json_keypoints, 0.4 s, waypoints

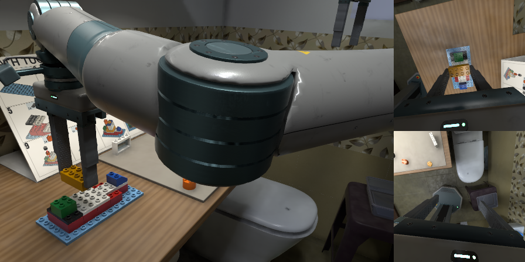R 407 -167 322, 0 0 -100, 0 -100 0, 128. L 518 657 97, -1 -1 -100, 97 23 -1, 62. Camera 32 829 385, 66 -65 -38, -68 -73 5
{"right": {"points": [406.8, -166.7, 442.4, 406.6, -92.8, 322.3, 406.6, -240.8, 322.5]}, "left": {"points": [518.5, 657.2, 217.0, 558.0, 666.1, 96.7, 477.8, 647.0, 97.3]}}

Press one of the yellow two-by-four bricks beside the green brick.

{"right": {"points": [406.6, -167.1, 442.3, 406.5, -93.1, 322.3, 406.4, -241.1, 322.3]}, "left": {"points": [519.1, 659.6, 200.4, 554.1, 668.2, 80.4, 483.6, 651.3, 80.5]}}
